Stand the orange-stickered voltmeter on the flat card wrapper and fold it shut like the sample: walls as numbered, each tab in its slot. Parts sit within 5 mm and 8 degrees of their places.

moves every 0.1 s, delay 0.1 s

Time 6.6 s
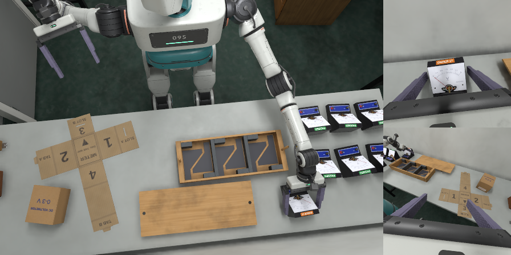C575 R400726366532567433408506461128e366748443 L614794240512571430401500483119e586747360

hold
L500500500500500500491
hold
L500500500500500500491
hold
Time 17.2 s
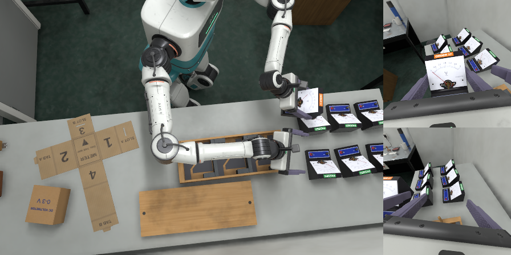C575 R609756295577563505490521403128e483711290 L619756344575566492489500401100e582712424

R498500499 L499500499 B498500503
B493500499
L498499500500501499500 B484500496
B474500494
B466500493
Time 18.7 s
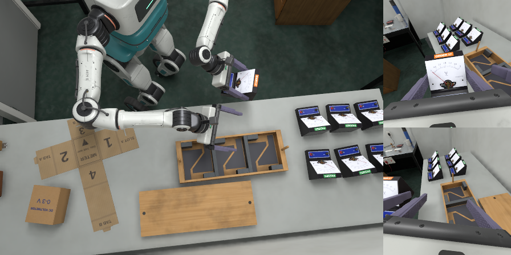C575 R537756317578563499481521404128e405711325 L551756364574565485480500402100e518712448

B439501487
B443500488
L501500500500500501500 B449500489
L500500500 B455500490
B462501492
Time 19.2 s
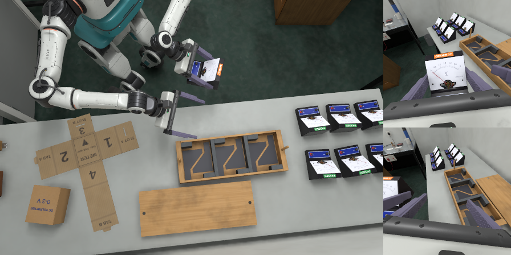C575 R503756329578563495477521405128e373711343 L519756376573565481475500403100e492712461

B470501494
B478500495
B487500497
B495500498
B501500494
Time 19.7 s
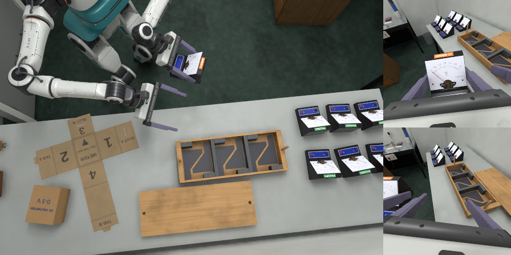C575 R489756334577563493475521405128e362711349 L506756381573565480473500404100e482712465

B504500486
B506500476
R499500499 L499499499 B508499466
R499500499 B510499457
L499500499 B512499450
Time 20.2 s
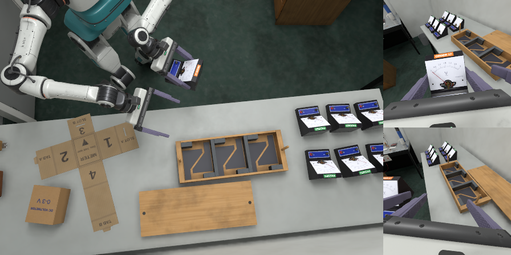C575 R478756324576563486467521408128e351711350 L500756369571566473465500406100e483712453

R499500500 B514500443
R499500500500501500500 L499499500 B515500436
B516499431
B517498427
R499500500 L499500499 B518498424
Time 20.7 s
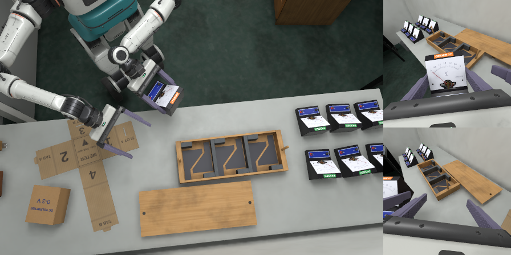C575 R443756302571563468445521419128e325711358 L475756340562566457443500418100e478712424

B519499422
B519499422
L500499501 B519499423
B518499424
B517499427
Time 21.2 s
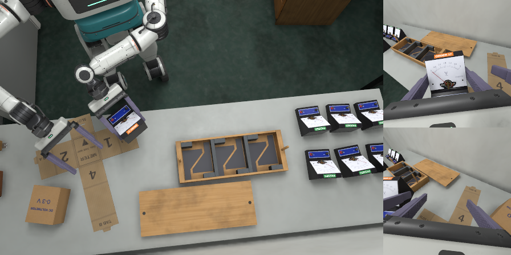C575 R394756286558563448423521439128e299711376 L435757313547566441421500438100e464712393

B516499432
B515499437
B514499443
B512499450
R501500500 L501499500 B510500459
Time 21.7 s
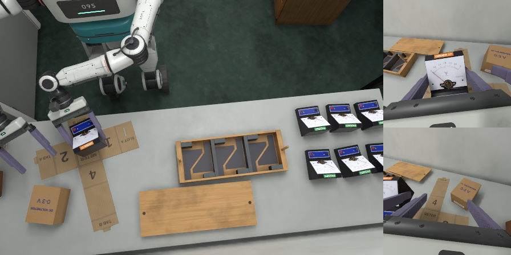C575 R352756286543563436411521460128e282711395 L398757302531566431409500459100e447712373

B508500467
B506500476
R501500499 L501500500 B503500486
R502499499500499500500
R502499500
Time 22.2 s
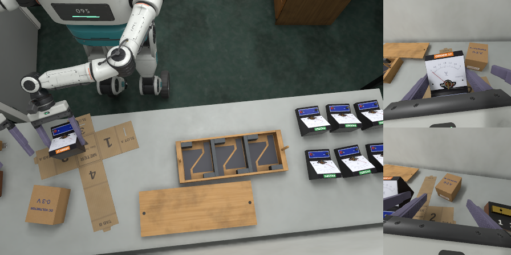C575 R336756288537563432407521469128e278711401 L384757299524566428405500469100e441712367

hold
hold
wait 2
R500500500 L500500500
R500505500e500505500 L500504500e500505500
R500512500e500513500 L500512500e500512500
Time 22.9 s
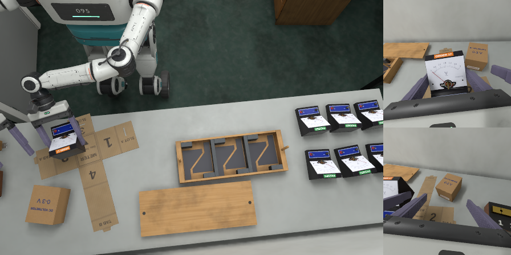C575 R336756288538563432408521468128e278711401 L384757299524566428405500468100e441713367

R500520500e500519500 L500519500e500519500
R500524500e500522500 L500524500e500522500
R500526500e500523500 L500526501e500524500
R500524500e500523500 L500523500e500523500
R500522500e500522500 L500521500e500522500
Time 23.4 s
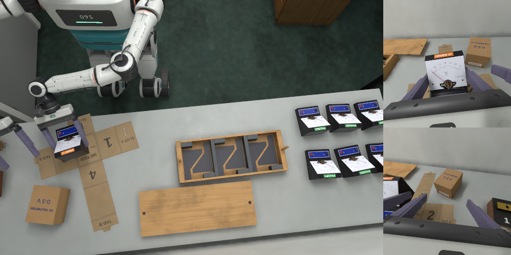C575 R336769288538563432408521468128e278724401 L384769299524566428405500468100e441726367

R500521500e500521500 L500520500e500521500
R500520500e500520500 L500520501e500520500
R500517500e500519500 L500517501e500518500
R500511501e500516500 L500511500e500514500
hold
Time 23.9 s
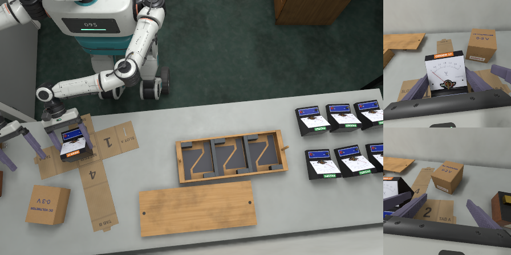C575 R336780288538563432408521468128e278735401 L384780299524566428405500469100e441736367

R500500500
hold
hold
hold
L502515497
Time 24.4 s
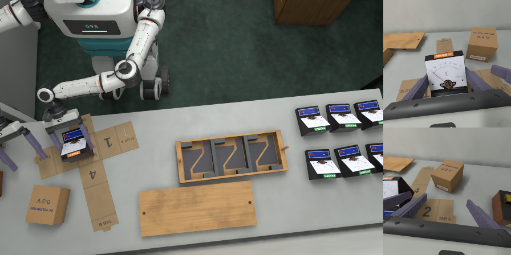C575 R336780288538563432408521468128e278735401 L384780299524566428405500468100e441736367

L504530494
L504533494
L502527497
L500519499
L500513500
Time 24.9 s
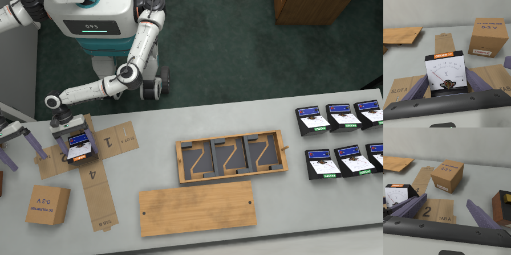C575 R336780288538563432408521468128e278735401 L386793297524566428405500468100e441743367

L500509501
L500505501
L500502500
hold
hold
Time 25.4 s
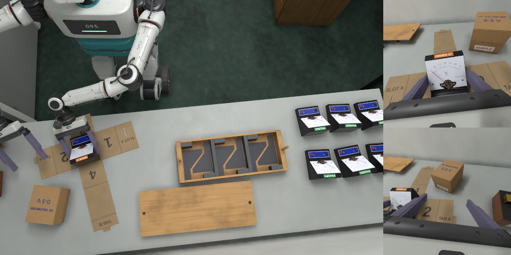C575 R336780288538563432408521468128e278735401 L386798297524565428405500468100e441745367

L500501500500500501528
hold
hold
hold
hold
hold
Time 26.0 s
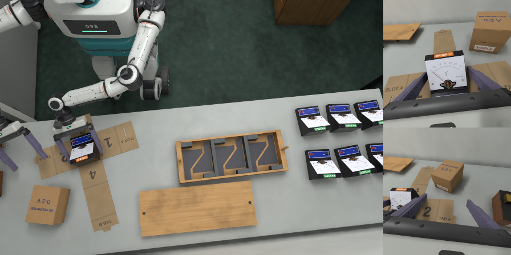C575 R336780288538563432408521468128e278735401 L386798297524565428405500468128e441745367

L499492508
L498479523
L503471532
Re500500501 L512471533e518476495
L523476530500500500500e526469495
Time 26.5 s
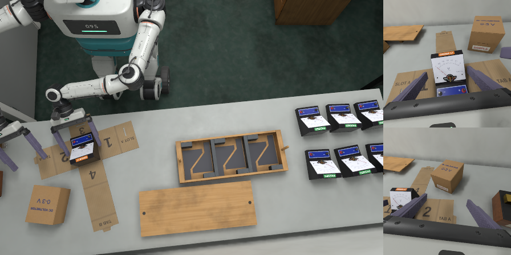C575 R336780288538563432408521468128e278735401 L386789308523565428405499469128e447738365

L534483526499499500500e534470496
L542490520e538470499
L546499512e543481500
R507504498501500498500 L546506504501499500500e544492501
R519511494501500496500 L545513496
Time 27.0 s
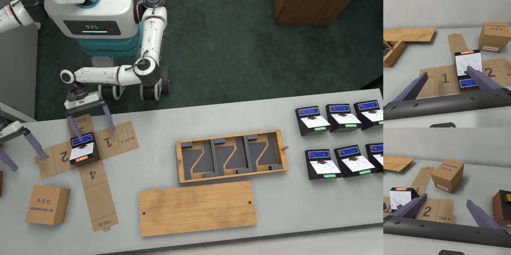C575 R336780288538563432408521468128e278735401 L404782318522564427405498469128e463727364

R527518492502501494500 L541521489500499500500
R529520491502501493500 L535528483
R526517492502501494500 L525527481500500500500
R520512494502500495500 L515522482
R512507497501500497500 L507514488
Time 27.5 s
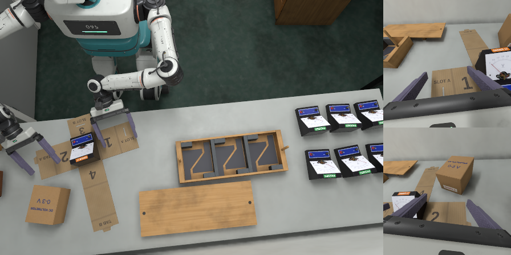C575 R351789284544561434410533470128e284739392 L425795311522564427405497468128e483733366

L502506495
hold
R499500500
hold
hold
R500500500
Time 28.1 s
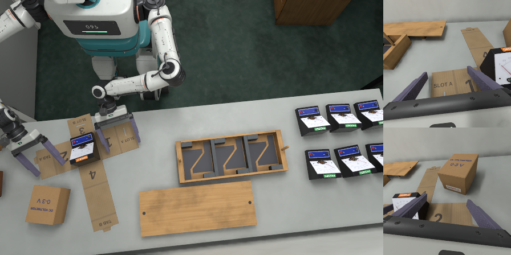C575 R353790283545561435411534470128e285739392 L426798309522564427405497468128e483734366

R505504501
R513511504
R514514505 L500503500
R507512503 L499509500
R501510501 L499511500
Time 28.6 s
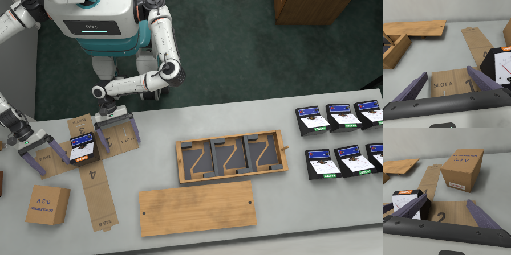C575 R357795284545561434411534470128e286741391 L426800309522564427405497468128e483735366

R500510500 L499508499
R500509500 L498505499
L496503498
L496497498499500502500
L498490499498500505500
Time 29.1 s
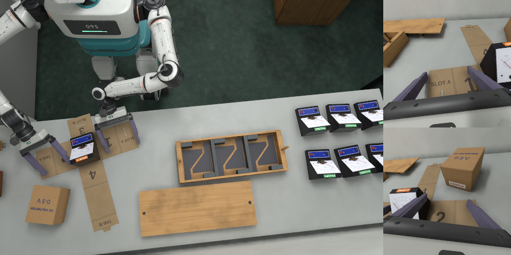C575 R357796284545560433411533470127e286741390 L425802308522564427405497468128e481736365

L498482499498500505500
L497476499499500504500e507485503
L494472498
L491470497500501499500
L488471496501501497500
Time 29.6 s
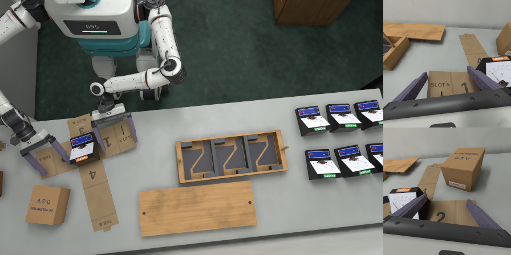C575 R357796284545560433411533469127e286741390 L423788308519564425406491468128e483729366

L485472494501500497500
L490486496501500497500
L502509500
L511526503
L512530503
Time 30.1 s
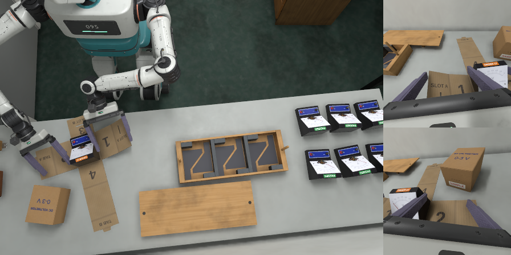C575 R357796284545560433411533469127e286741390 L422786308522564426405496468128e480728366

L510523503
L510514503
L508506502
hold
hold
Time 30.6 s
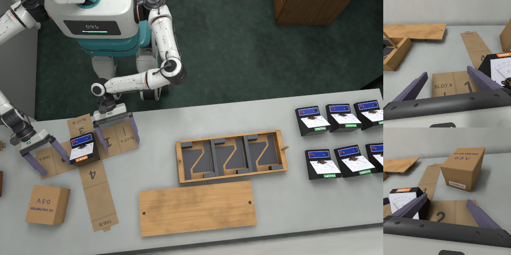C575 R357796284545560433411533469127e286741390 L426793309521564426405495468128e484732366

hold
L501510500
L502519500e499506499
L500517500499500502500
L498510499499500504500
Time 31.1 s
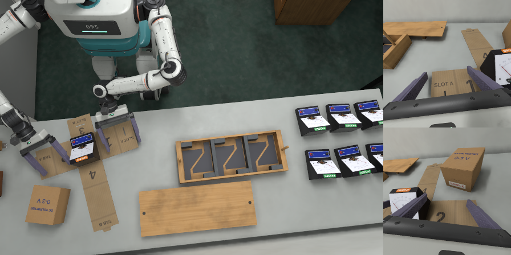C575 R357796284545560433411533469127e286741390 L427798309521564426405494468128e484734366

L496504498499500505500
L495497498498500507500
L496483499496500510500
L497470499496500513500
L495461497495500515500
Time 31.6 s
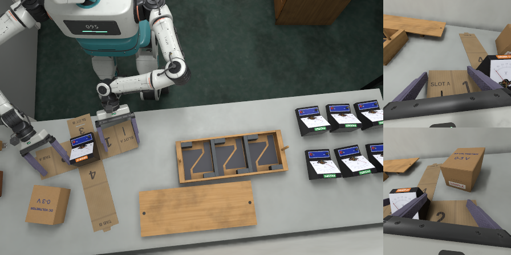C575 R357796284545560433411533469128e286741390 L425792309510562423408477469128e491734368

L491457496495500515500e516487508
L485458495496501513500e507486505
L481462494496501511500e501489502
L487478496498500507500e498494500
L496493498
